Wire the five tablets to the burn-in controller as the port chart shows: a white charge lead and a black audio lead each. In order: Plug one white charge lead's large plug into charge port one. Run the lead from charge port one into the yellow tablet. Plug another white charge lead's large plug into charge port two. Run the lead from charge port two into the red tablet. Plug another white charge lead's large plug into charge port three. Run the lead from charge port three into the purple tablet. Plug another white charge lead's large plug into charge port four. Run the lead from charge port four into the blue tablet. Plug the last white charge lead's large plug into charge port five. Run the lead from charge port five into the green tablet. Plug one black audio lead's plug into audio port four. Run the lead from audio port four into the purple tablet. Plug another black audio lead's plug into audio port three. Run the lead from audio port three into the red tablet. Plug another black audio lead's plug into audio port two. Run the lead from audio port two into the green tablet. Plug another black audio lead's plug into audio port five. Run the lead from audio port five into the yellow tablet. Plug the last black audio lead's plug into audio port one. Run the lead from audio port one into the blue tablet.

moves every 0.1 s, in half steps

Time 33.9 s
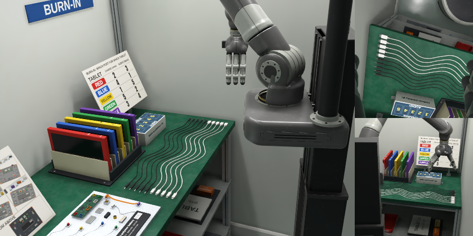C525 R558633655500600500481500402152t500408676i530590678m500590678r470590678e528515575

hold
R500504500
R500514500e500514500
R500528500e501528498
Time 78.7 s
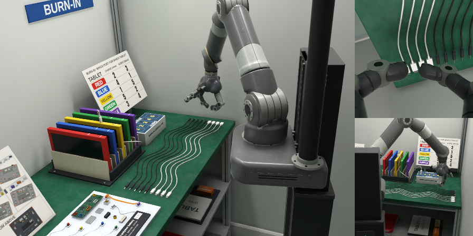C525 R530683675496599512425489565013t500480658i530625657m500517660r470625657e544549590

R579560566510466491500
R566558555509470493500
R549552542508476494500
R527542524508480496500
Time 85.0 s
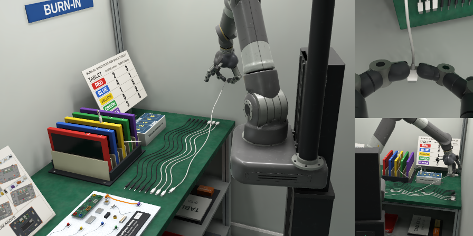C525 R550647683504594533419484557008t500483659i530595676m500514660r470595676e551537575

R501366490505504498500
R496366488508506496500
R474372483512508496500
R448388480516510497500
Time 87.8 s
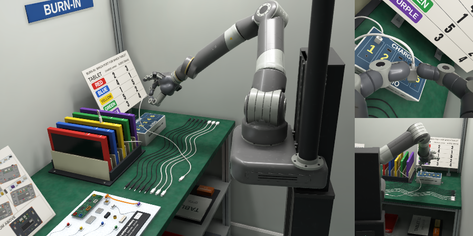C525 R456658663427557536504450587008t500483659i530595676m500514661r470595676e582563603

R474532502487508531500e563630562
R471534503487508531500e553638555
R471536503485510531500e544644545
R471538503485510531500e534646535
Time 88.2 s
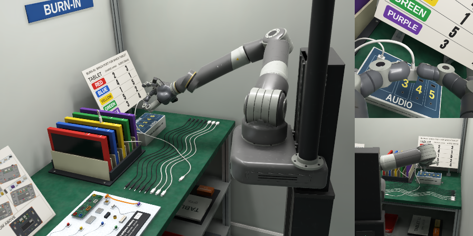C525 R449666663418544536520463591008t500483659i530595676m500514661r470595676e592591614

R471542503485512531500e525648526
R470542502483512530500
R469546504483512530500
R468550506484514528500e497650497
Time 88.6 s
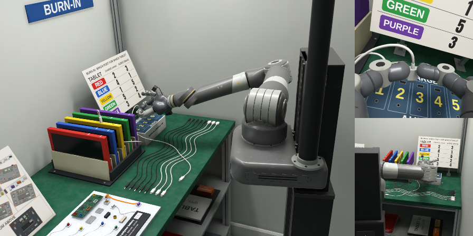C525 R443673664413531538533479592008t500483659i530595676m500514661r470595676e596623618

R466552505484514528500e484632490
R473544503488510523500e484608486
R484534503491508514500e488580485
R493516502495504507500
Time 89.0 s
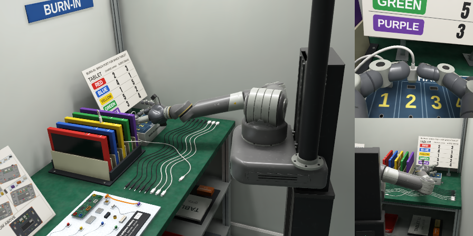C525 R437683666412521543543495590008t500483659i530595676m500514661r470595676e592646616

hold
R500500500
hold
Rt500515490m500479487r500510495
Rr500513493
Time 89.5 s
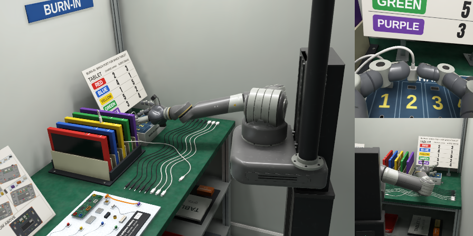C525 R437683666412521543543495590008t500483659i530595676m500514661r470596676e592648615

Rr500513493
Rr500512492
Rr500512492
Rr500512491
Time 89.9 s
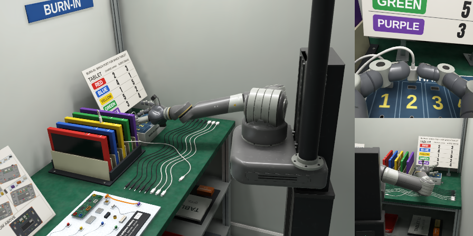C525 R437683666412521543543495590008t500483659i530595676m500514661r470613666e592648615

Rr500512491
Rr500510492
hold
hold
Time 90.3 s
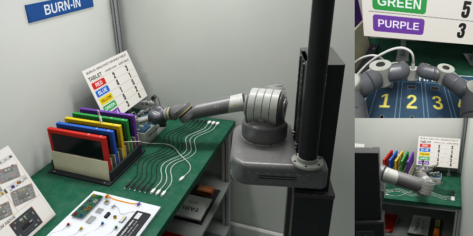C525 R437683666412521543543495590008t500483659i530595676m500514661r470625657e592648615

R502508501
R502516501
R502514501
R500508500
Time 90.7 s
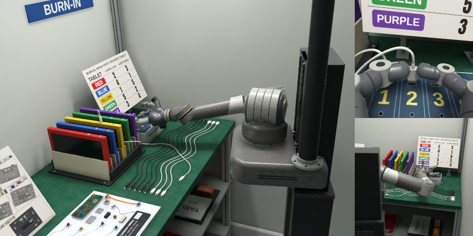C525 R437686666412521543543495590008t500483659i530595676m500514661r470624657e592651615

R499504502
R497506501499500497500
R500506500
R500508500
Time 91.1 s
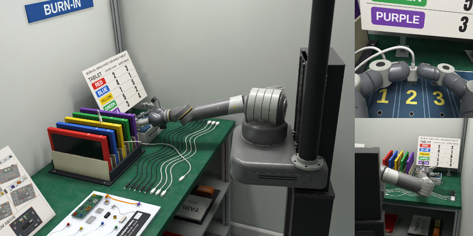C525 R437687666412522543543495590008t500483659i530595676m500514661r470624657e591650615

R498506499495502490500
R498504499490502480500e474400533
R497502501491500482500
R500502500496500492500
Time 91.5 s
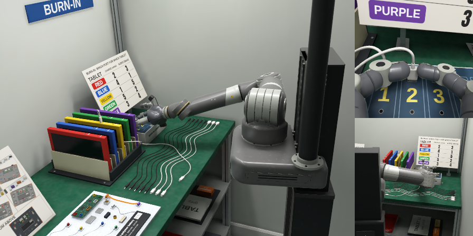C525 R437687666415532542543495590008t500483658i530595676m500514661r470624657e588635619

hold
hold
R502508501
R502512501
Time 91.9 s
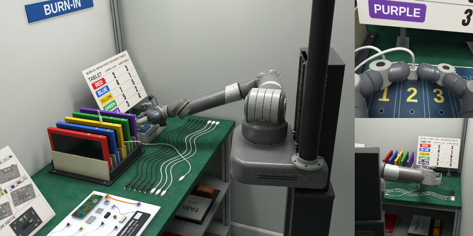C525 R437687666416533542543495590008t500483658i530595676m500514661r470624657e588635620

R502516501
R499518502
R499518502
R499516502
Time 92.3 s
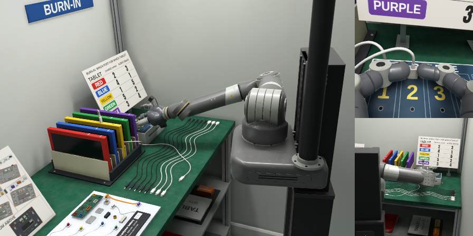C525 R437689666416533542543495590008t500483658i530595676m500514661r470624657e588636619

R501516503
hold
R499518502
Rr500504496
R499516502
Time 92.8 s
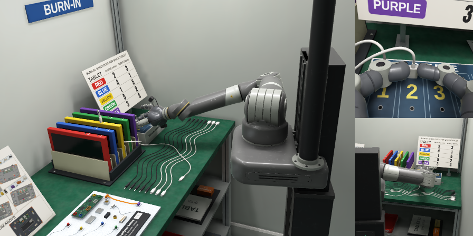C525 R437689666416533542543495590008t500483658i530595676m500514661r470625657e588636619

R499514502
Rm500486493r500504496
R499512502r500504496
Rr500504496
hold
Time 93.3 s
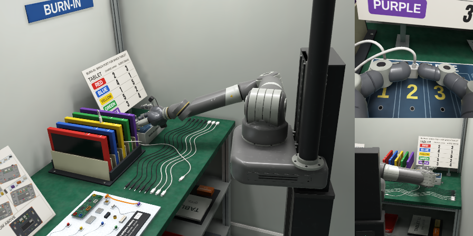C525 R437689666416533542543495590008t500484658i530595676m500515661r470628654e588636619

Rt500511493m500488495r500500499
R499506502t500504498m500496499r500499501
R499500502t500499500m500501500
R499498502t500497500m500502500
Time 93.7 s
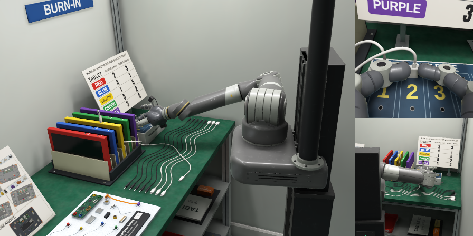C525 R437689666416533542543495590008t500484658i530595676m500515661r470627655e588635620

Rt500497500m500503500r500501499
R500496500t500497500
R503494499
R505490498i500505497
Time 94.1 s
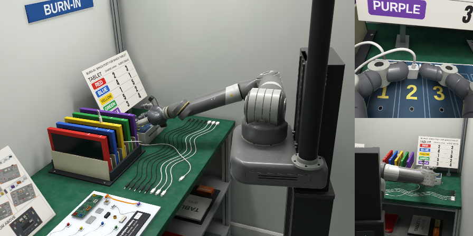C525 R437688666416533542543495590014t500481658i530595676m500518661r470627655e588635619

R510484495i500517491m500500499r500499501
R521472488i500519489m500499499
R529462485498500499500i500519488r500499501
R531458485489498496500i500513490r500499501
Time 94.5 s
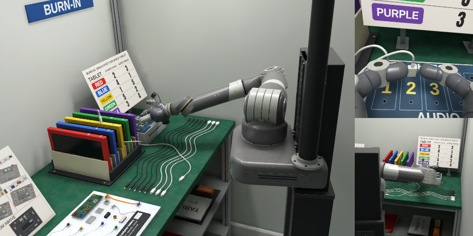C525 R442682664416533543544495590014t500480658i530613666m500518660r470626656e593629619

R528462486480496491500i500511491
R528468486477494488500t500501500e496374494
R528474486477494486500
R527476488477494486500i500502498
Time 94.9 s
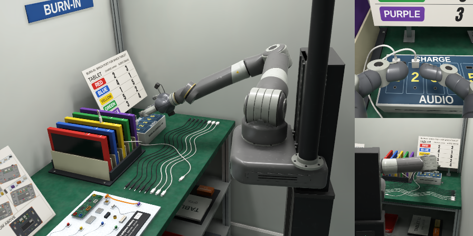C525 R448676660418546534541507591013t500481658i530623658m500517660r470625656e593604617

R524478487476496485500
R524480485476498483500
R524484485479498482500
R522486485479498480500
